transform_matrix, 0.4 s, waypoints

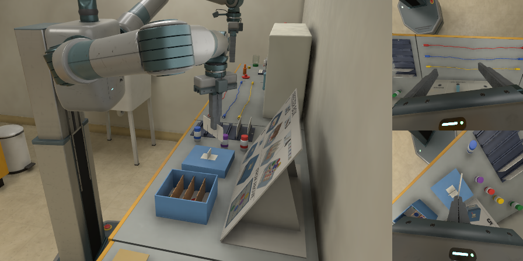R 499 -169 139, 1 0 -100, 84 53 1, 0. L 560 448 242, 0 0 -100, 0 100 0, 128. Base. Camera 520 -1123 539, -8 91 -40, 100 8 -1
right matrix: -0.535 0.845 0.010 0.499 0.845 0.535 0.003 -0.169 -0.003 0.010 -1.000 0.139; gripper: 0.000
left matrix: -1.000 -0.001 -0.002 0.560 -0.001 1.000 -0.003 0.448 0.002 -0.003 -1.000 0.242; gripper: 0.128
base: 0.000 0.000 0.000

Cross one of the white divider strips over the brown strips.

right matrix: -0.900 0.437 -0.001 0.464 0.437 0.900 -0.003 -0.336 0.000 -0.003 -1.000 0.139
left matrix: -1.000 -0.001 -0.002 0.560 -0.001 1.000 -0.001 0.447 0.002 -0.001 -1.000 0.242
